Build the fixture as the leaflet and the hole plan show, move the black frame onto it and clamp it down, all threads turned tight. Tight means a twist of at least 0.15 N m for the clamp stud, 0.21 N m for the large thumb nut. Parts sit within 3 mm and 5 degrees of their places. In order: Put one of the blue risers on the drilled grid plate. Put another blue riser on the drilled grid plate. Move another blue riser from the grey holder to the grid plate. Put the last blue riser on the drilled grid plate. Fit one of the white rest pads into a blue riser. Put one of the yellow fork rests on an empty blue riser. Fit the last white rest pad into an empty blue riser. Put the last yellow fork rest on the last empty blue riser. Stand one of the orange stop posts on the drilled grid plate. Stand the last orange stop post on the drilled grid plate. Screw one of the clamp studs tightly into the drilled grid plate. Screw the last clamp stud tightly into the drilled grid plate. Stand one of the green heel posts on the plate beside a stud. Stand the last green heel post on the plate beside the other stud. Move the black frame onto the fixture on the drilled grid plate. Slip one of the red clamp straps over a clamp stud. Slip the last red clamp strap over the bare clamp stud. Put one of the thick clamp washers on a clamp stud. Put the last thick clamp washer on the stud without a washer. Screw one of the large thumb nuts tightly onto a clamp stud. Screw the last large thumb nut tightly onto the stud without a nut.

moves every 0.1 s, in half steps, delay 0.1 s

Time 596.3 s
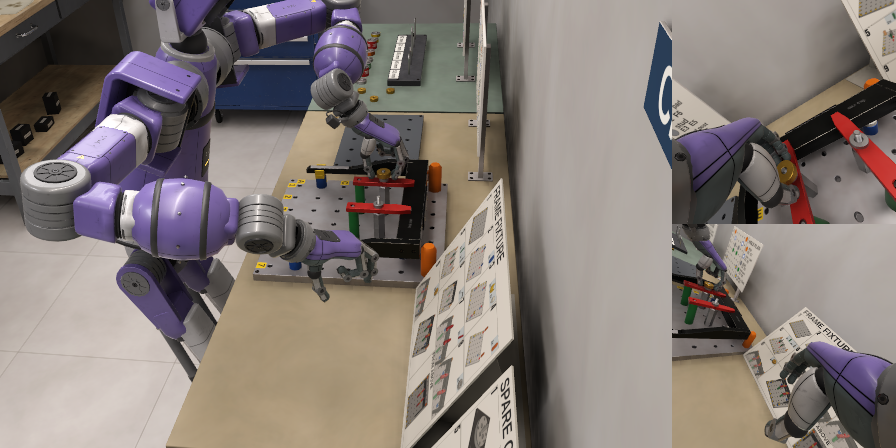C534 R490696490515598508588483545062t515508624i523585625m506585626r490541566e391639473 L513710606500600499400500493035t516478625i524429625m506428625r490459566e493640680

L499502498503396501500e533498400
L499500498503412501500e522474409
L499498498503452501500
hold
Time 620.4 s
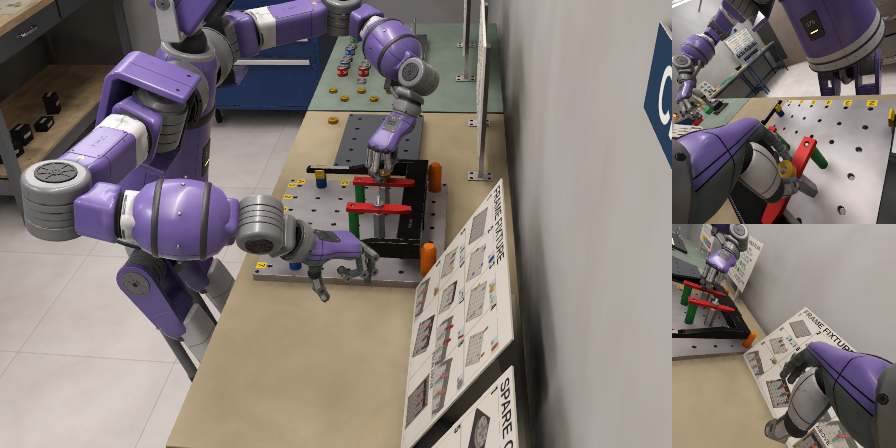C534 R491696490515599508588483545062t515508624i523585625m506585626r490541566e391639473 L513711606500600500570501572021t521470624i524434625m505436625r490460561e494642679

L498500501502538499500t493471488i497515495r500499497
L500500500500538500500
L502500496500536500500t492471488i498511497m499516493r500499498e512498467
L502500496500536500500
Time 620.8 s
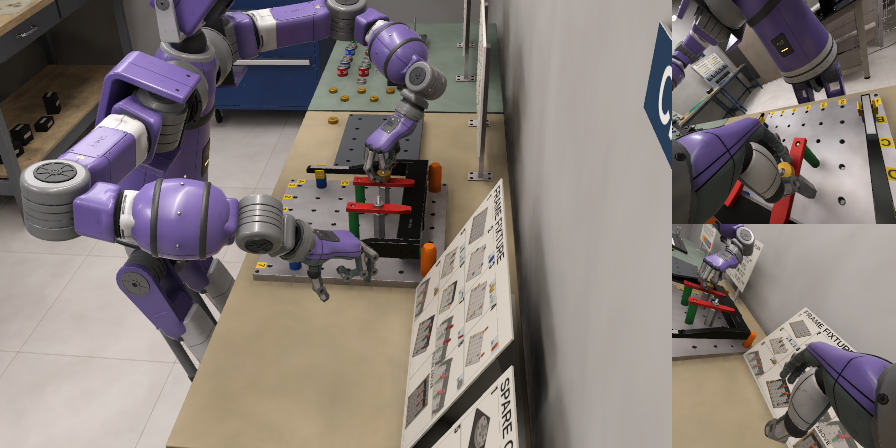C534 R490696490515598508588483545062t515508624i523585625m506585626r490541566e391639473 L512711607500600500587500549019t522470624i524437624m506435626r490459557e496643673

L502498496499536498500t490472488r500498499
L503498493501530497500m500517492
L503500493502518499500
Lt488475489i499507497m500518492
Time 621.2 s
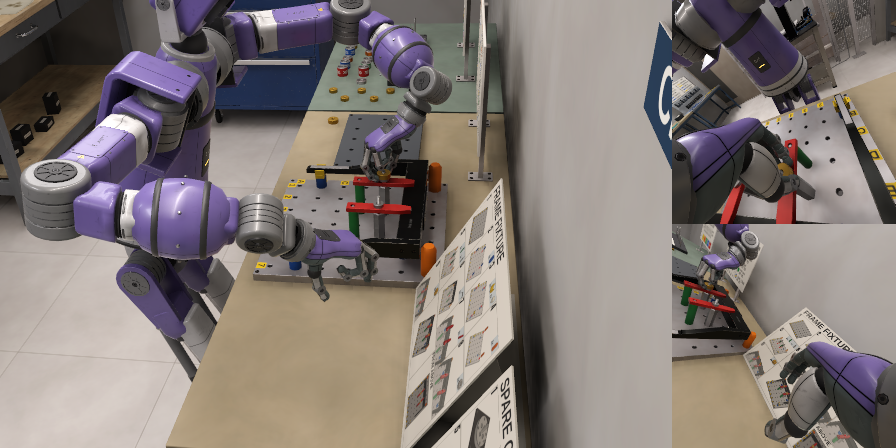C534 R490696490515598508588483545062t515508624i523585625m506585626r490541566e391639473 L512711607500600500597500526016t522467623i524439624m505434626r490457556e498643667

L504498491499502498500
Lt487475489
L503498489
Lt494482493i499504499m501514494
